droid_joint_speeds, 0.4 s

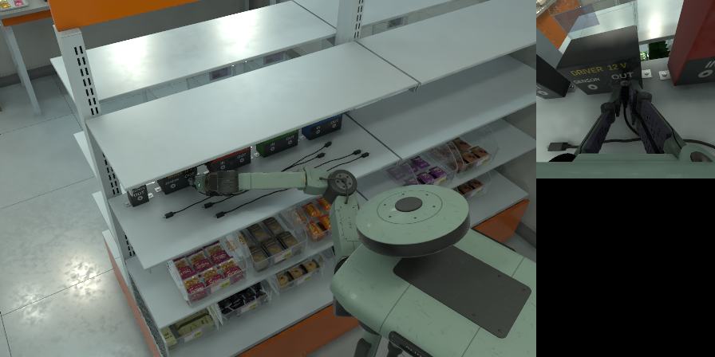R joints 52 107 -79 101 -121 72 81, 907 -22 51, 81 -13 -58, -30 -93 -21, 12. Torso joints 599. Base. Camera -132 809 1251, 48 -57 -67, -76 -65 1

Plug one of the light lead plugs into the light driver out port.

[-0.04, -0.02, -0.03, -0.09, -0.01, -0.04, -0.05, 1.00, 0.000, 0.000, 0.000, 0.000]
